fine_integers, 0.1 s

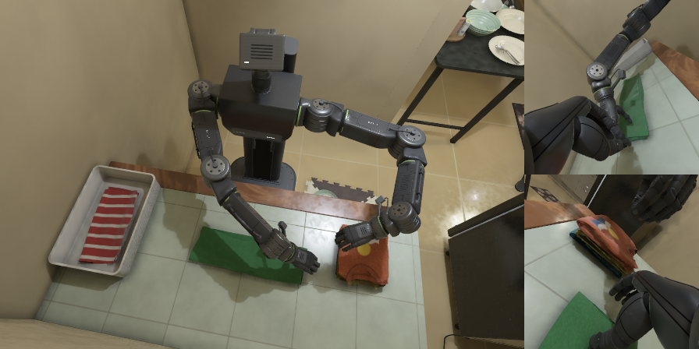R 538 246 895, 0 6 -100, 7 100 6, 60, tips 13 3 105, 18 76 105, 3 76 105, -11 76 103, -23 75 92. L 472 344 1012, 11 -24 -97, -40 88 -26, 6, tips 12 -30 104, 18 -48 105, 3 -49 105, -11 -49 102, -23 -51 92. Base. Camera 760 122 1909, -46 -7 -89, -18 98 2
53789,24602,89548,1095,31361,964,6044,1287,296,10458,1771,7605,10523,347,7596,10514,-1093,7570,10269,-2297,7462,9178,47211,34407,101154,-6426,29929,-3993,590,1234,-3009,10446,1755,-4835,10515,319,-4882,10536,-1054,-4890,10227,-2343,-5115,9205,0,0,0

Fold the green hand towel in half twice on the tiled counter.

53770,24895,90049,1094,31365,1442,6127,1281,243,10443,1787,7614,10524,353,7629,10504,-1059,7654,10257,-2357,7789,9043,47219,34394,101151,-6425,29930,-3984,577,1233,-2990,10450,1754,-4839,10514,321,-4828,10549,-1051,-4903,10236,-2335,-5120,9204,-16,7,-1
